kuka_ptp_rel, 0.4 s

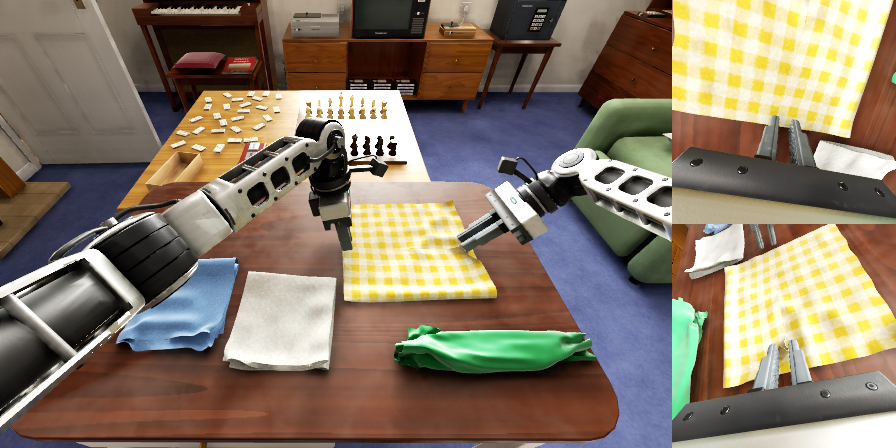R joints 65 44 -81 50 128 -79 -92, 513 -254 829, -10 70 -70, 99 0 -14, 15. L joints 61 -1 -56 51 -119 93 133, 514 -20 830, -14 -21 -97, -99 0 15, 15. Torso joints 402. Base. Head 0 46. Camera 121 0 1277, 70 0 -72, 0 -100 0

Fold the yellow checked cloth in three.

R: PTP_REL {A1 0.92, A2 2.69, A3 1.17, A4 4.36, A5 -2.19, A6 3.97, A7 -1.17}
L: PTP_REL {A1 -0.08, A2 2.46, A3 -0.73, A4 6.48, A5 -2.62, A6 -2.00, A7 2.25}
